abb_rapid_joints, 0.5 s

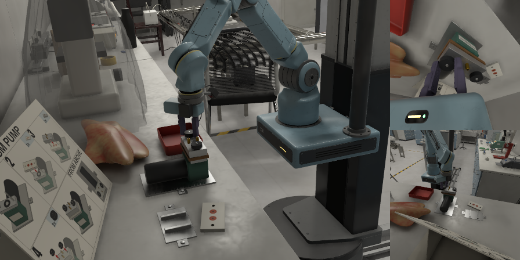R joints -17 35 23 90 -34 68 -22, 526 288 120, 0 -1 -100, -73 68 0, 28. Torso joints 399. Camera 754 1292 570, -21 -89 -40, -96 26 -8
MoveAbsJ [-17.0,35.3,22.8,89.7,-34.4,68.5,-21.6], vmax, fine, tool0;
g_MoveTo 27.9;
Set_torso [399.3];

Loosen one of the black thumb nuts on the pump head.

MoveAbsJ [-7.0,36.7,36.6,91.9,-43.8,70.4,-77.7], vmax, fine, tool0;
g_MoveTo 0.0;
